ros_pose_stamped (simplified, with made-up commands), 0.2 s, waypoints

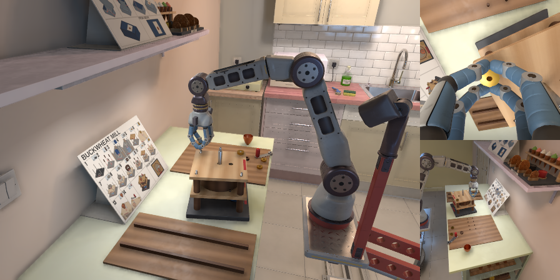R 849 10 218, -1 0 -100, -98 21 1, 0, tips 19 -6 145, 18 6 145, -18 4 145, -18 -5 145. Base. Camera 552 1035 746, 22 -88 -43, -97 -25 1
pose: {position: {x: 0.8494, y: 0.0103, z: 0.2181}, orientation: {x: 0.628, y: -0.778, z: -0.003, w: 0.005}}
gripper: {position: 0.0000}
thumb: {thumb_x: 0.0193, thumb_y: -0.0057, thumb_z: 0.1454}
index: {index_x: 0.0184, index_y: 0.0064, index_z: 0.1453}
middle: {middle_x: -0.0184, middle_y: 0.0040, middle_z: 0.1449}
ring: {ring_x: -0.0184, ring_y: -0.0055, ring_z: 0.1451}
base: {forward: 0.0000, left: 0.0000, turn_left: 0.000}

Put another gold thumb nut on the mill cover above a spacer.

pose: {position: {x: 0.8508, y: 0.0108, z: 0.2155}, orientation: {x: 0.628, y: -0.778, z: -0.001, w: -0.001}}
thumb: {thumb_x: 0.0182, thumb_y: 0.0038, thumb_z: 0.1407}
index: {index_x: 0.0184, index_y: -0.0069, index_z: 0.1390}
middle: {middle_x: -0.0184, middle_y: -0.0084, middle_z: 0.1382}
ring: {ring_x: -0.0184, ring_y: 0.0075, ring_z: 0.1391}
base: {forward: 0.0001, left: -0.0001, turn_left: 0.000}
